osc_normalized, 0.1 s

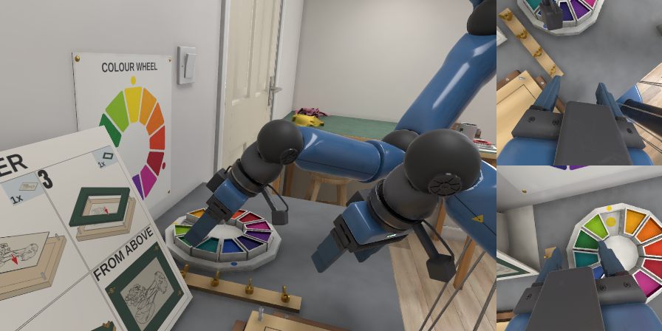R 678 31 866, 56 -15 -82, -26 -96 0, 70. L 448 142 895, 25 -47 -84, -89 -47 0, 70. Base. Camera 606 625 1182, -1 -95 -30, -100 -2 7

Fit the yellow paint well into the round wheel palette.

[0.042, 0.015, 0.031, 0.000, 0.000, 0.000, -0.49, 0.000, 0.000, 0.000, 0.000, 0.000, 0.000, -0.49, 0.000, 0.000, 0.000]
